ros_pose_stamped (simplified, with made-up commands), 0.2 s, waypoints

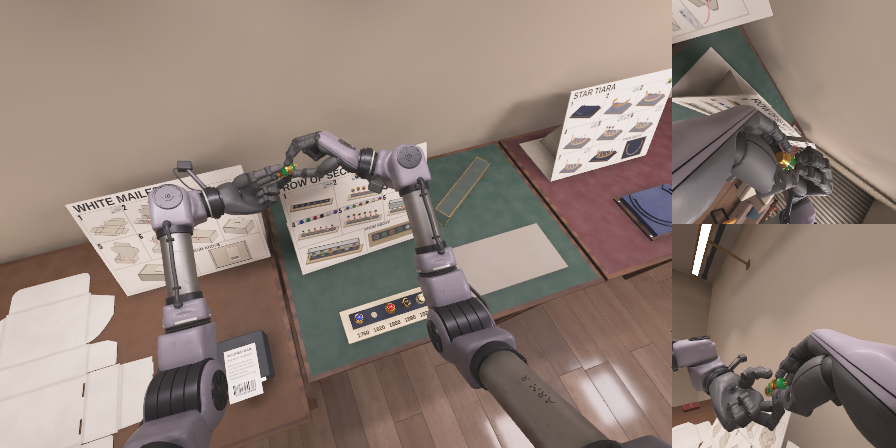R 657 -61 376, 10 89 -44, 66 27 70, 12, tips 14 33 124, 22 61 125, 5 60 124, -12 43 56, -28 40 51. L 661 -32 369, -2 -92 38, -37 36 85, 26, tips 16 -27 124, 22 -68 125, 5 -69 124, -12 -42 56, -28 -40 51. Base. Head -17 60. Camera 224 -20 877, 48 -15 -87, -30 -96 0
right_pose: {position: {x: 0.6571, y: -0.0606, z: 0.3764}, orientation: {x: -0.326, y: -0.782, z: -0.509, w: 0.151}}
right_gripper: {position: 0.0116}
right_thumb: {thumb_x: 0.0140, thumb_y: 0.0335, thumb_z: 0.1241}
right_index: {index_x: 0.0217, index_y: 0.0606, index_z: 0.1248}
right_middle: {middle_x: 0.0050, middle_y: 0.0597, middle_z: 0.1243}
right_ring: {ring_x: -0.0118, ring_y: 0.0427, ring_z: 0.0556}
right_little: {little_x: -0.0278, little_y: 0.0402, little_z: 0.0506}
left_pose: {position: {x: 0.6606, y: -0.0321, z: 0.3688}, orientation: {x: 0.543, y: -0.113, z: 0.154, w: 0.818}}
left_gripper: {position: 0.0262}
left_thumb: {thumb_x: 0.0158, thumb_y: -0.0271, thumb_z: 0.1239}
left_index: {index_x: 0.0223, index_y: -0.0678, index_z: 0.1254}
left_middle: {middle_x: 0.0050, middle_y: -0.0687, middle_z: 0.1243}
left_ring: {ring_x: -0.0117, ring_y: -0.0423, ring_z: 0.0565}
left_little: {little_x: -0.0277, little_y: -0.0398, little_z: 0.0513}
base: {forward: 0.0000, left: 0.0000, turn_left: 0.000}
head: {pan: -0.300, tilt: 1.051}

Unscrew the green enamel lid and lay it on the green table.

right_pose: {position: {x: 0.6563, y: -0.0594, z: 0.3780}, orientation: {x: -0.465, y: -0.715, z: -0.463, w: 0.241}}
right_gripper: {position: 0.0000}
right_thumb: {thumb_x: 0.0170, thumb_y: 0.0515, thumb_z: 0.1171}
right_index: {index_x: 0.0207, index_y: 0.0496, index_z: 0.1208}
right_middle: {middle_x: 0.0050, middle_y: 0.0537, middle_z: 0.1213}
right_ring: {ring_x: -0.0116, ring_y: 0.0422, ring_z: 0.0559}
right_little: {little_x: -0.0274, little_y: 0.0397, little_z: 0.0511}
left_pose: {position: {x: 0.6599, y: -0.0317, z: 0.3680}, orientation: {x: 0.520, y: -0.180, z: 0.271, w: 0.790}}
left_gripper: {position: 0.0278}
left_thumb: {thumb_x: 0.0148, thumb_y: -0.0253, thumb_z: 0.1239}
left_index: {index_x: 0.0219, index_y: -0.0675, index_z: 0.1253}
left_middle: {middle_x: 0.0050, middle_y: -0.0687, middle_z: 0.1253}
left_ring: {ring_x: -0.0117, ring_y: -0.0413, ring_z: 0.0625}
left_little: {little_x: -0.0277, little_y: -0.0388, little_z: 0.0563}
base: {forward: 0.0000, left: 0.0001, turn_left: 0.000}
